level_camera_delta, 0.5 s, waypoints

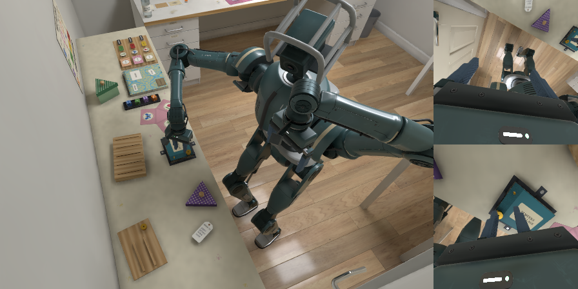R -144 1034 781, 0 100 -1, -94 0 34, 33. L 201 633 467, 0 100 0, -55 0 83, 110. Base. Camera 1114, 2 79 61, 100 -2 0

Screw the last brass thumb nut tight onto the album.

R471485487501427501500 L500499500 B500500500
